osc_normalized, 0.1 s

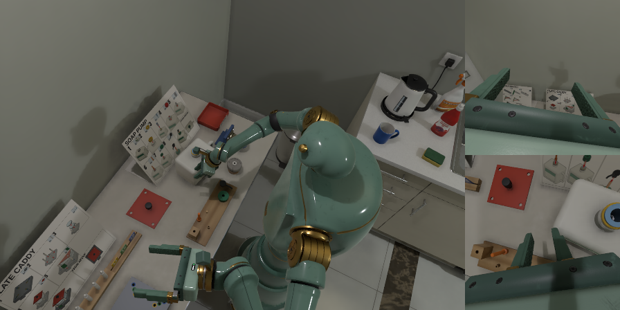R 468 -177 177, 50 11 -86, 20 -98 0, 33. L 423 411 748, 99 12 -7, 9 -92 -39, 110. Base. Camera 250 591 1578, 5 -54 -84, -98 -20 7

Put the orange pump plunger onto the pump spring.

[-0.041, 0.128, -0.028, 0.001, -0.005, 0.063, 0.41, 0.000, 0.000, 0.000, 0.000, 0.000, 0.000, -1.00, 0.000, 0.000, 0.000]
